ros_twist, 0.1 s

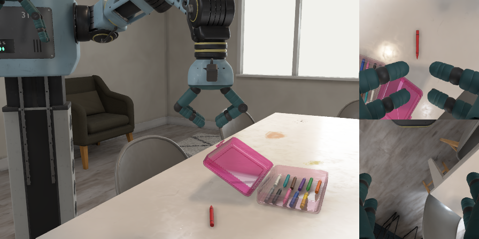R 345 45 368, 0 0 -100, 0 100 0, 112, tips 19 -66 131, 19 66 131, -19 66 131, -19 -66 131. L 588 436 186, 1 0 -100, -25 -97 0, 20, tips 19 18 109, 19 -18 109, -19 -18 109, -19 18 109. Camera 1244 252 336, -96 18 -19, 19 98 -1

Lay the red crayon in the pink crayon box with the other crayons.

right_twist: {linear: {x: -0.002, y: 0.000, z: -0.080}, angular: {x: 0.00, y: 0.00, z: 0.00}}
right_gripper: {position: 0.112}
right_thumb: {thumb_x: 0.000, thumb_y: 0.000, thumb_z: 0.000}
right_index: {index_x: 0.000, index_y: 0.000, index_z: 0.000}
right_middle: {middle_x: 0.000, middle_y: 0.000, middle_z: 0.000}
right_ring: {ring_x: 0.000, ring_y: 0.000, ring_z: 0.000}
left_twist: {linear: {x: -0.002, y: 0.001, z: -0.081}, angular: {x: 0.00, y: 0.00, z: 0.00}}
left_gripper: {position: 0.020}
left_thumb: {thumb_x: 0.000, thumb_y: 0.000, thumb_z: 0.000}
left_index: {index_x: 0.000, index_y: 0.000, index_z: 0.000}
left_middle: {middle_x: 0.000, middle_y: 0.000, middle_z: 0.000}
left_ring: {ring_x: 0.000, ring_y: 0.000, ring_z: 0.000}
